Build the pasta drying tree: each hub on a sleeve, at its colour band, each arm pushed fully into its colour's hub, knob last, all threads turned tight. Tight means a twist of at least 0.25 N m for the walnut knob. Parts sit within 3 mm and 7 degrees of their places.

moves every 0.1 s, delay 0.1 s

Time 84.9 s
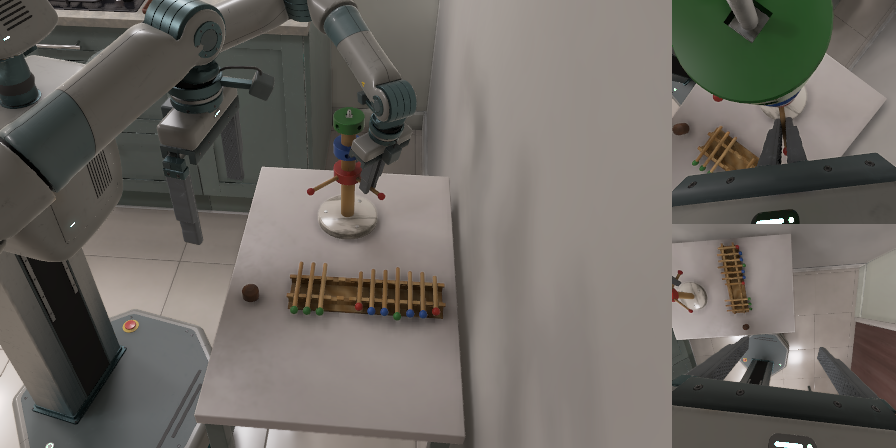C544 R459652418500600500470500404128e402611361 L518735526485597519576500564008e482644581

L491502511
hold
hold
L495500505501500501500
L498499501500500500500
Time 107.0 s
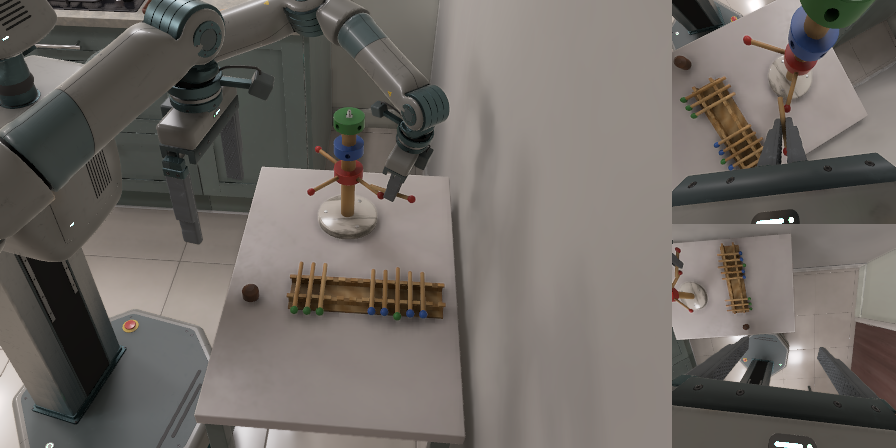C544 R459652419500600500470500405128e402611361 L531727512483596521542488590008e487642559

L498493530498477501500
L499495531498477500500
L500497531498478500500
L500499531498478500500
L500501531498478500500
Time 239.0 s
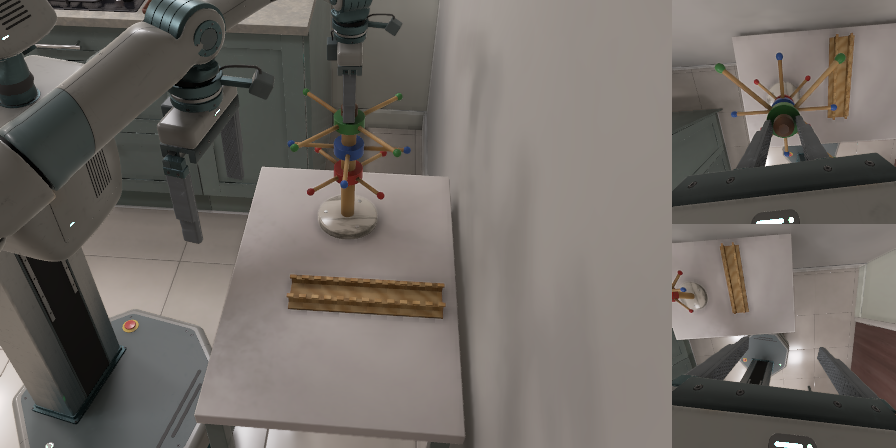C544 R459652419500600500470500404128e402611361 L508693537500600500509500400044e467647609

L499499499500432500500
L499499500500432500500e498492499
L499499500500432500500
L498499500500432500500
L498499499500432500500e497490498
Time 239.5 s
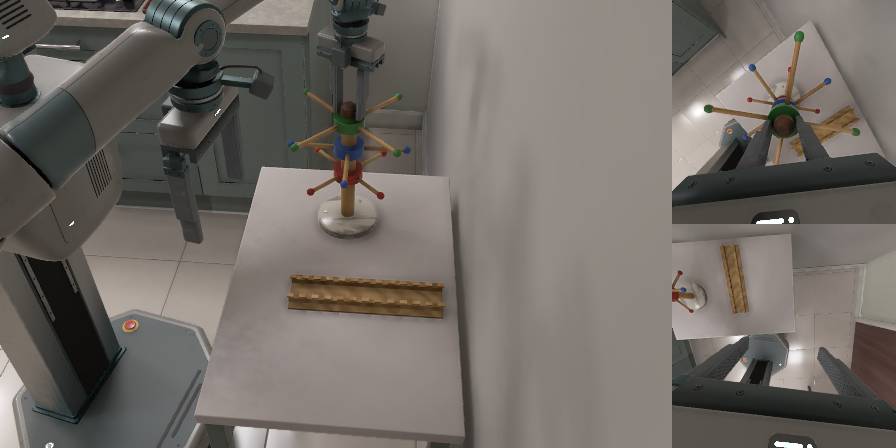C544 R459652419500600500470500404128e402611361 L508693537500600500590500456044e466643609

L499499499500432499500
L499498500500432499500
L499498500500433500500
L498498500500433500500e498492498
L499499500500432500500
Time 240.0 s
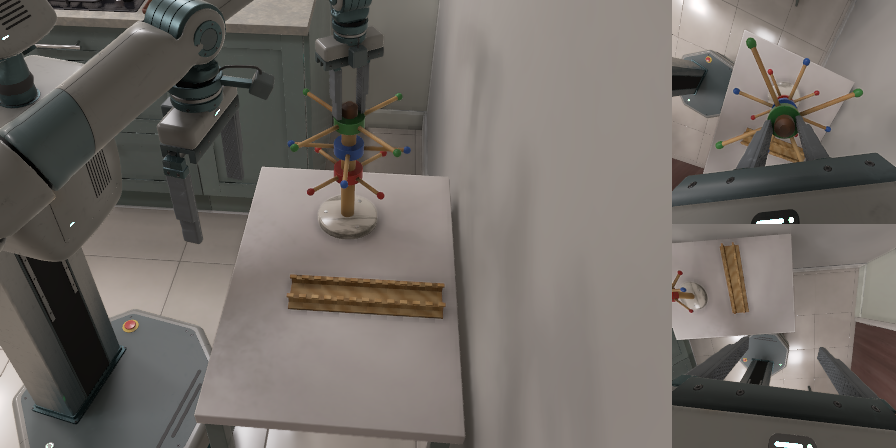C544 R459652419500600500470500405128e402611361 L508693537500600500584500554044e464640609

L499499499500432500500e497488497
L498499499500432500500
L499499499500432500500
L498499500500432500500e497490497
L499499500500432499500
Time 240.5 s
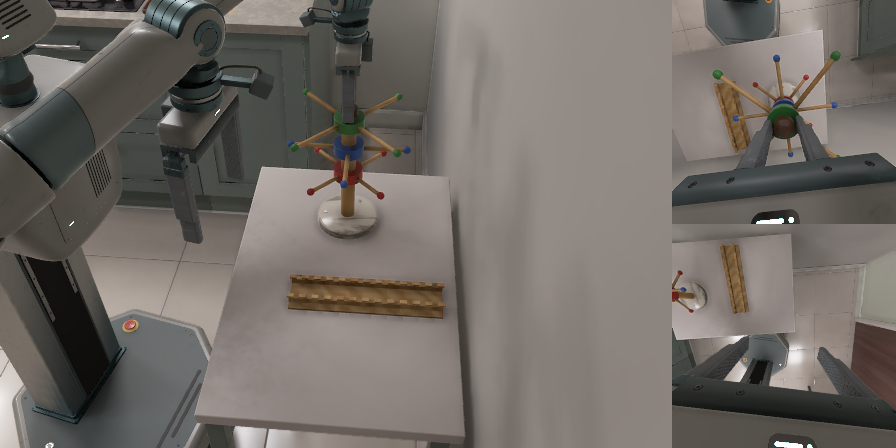C544 R459652419500600500470500404128e402611361 L508693537500600500498500600044e463635609

L499498500500432500500
L499498500500432500500e496488496
L499499499500432500500
L499499499500432500500
L498499499500435500500e497487494
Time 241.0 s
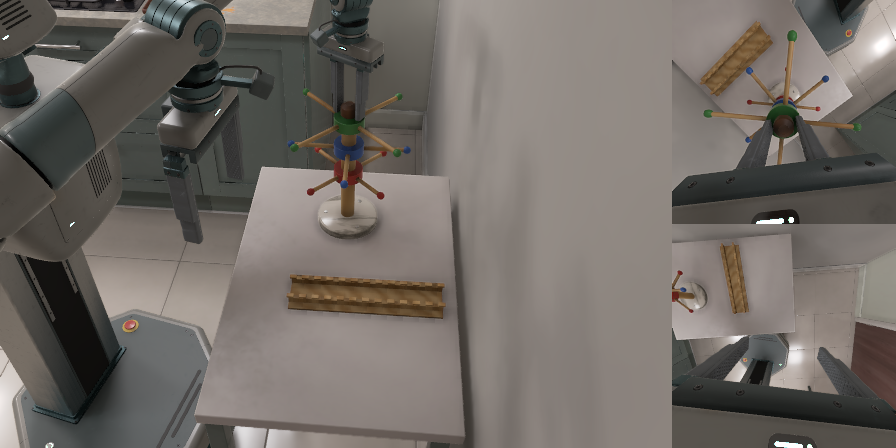C544 R459652419500600500470500405128e402611361 L508693537500600500413500550044e460631608

L498499500500447500500
L498499500500462500500
L499499500500479500500
hold
hold
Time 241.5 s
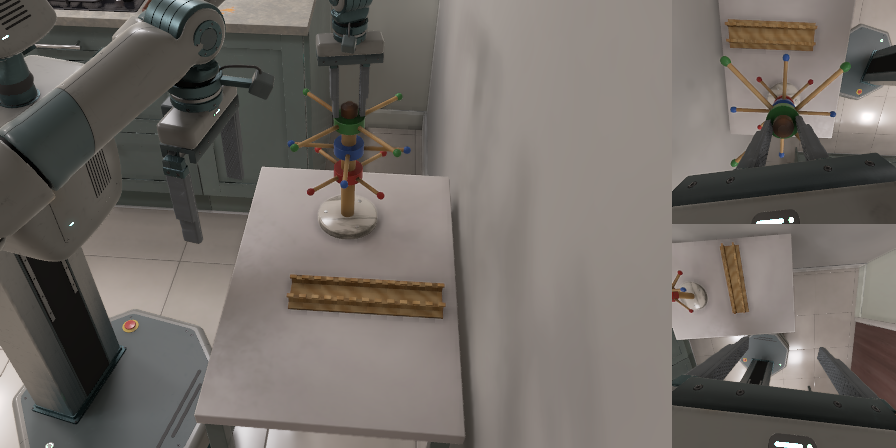C544 R459652419500600500470500404128e402611361 L508693537500600500401500488044e459627607

L498499500500500500460
L498499499500500500460
L498499499500500500461
hold
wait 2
L498499499500509500500
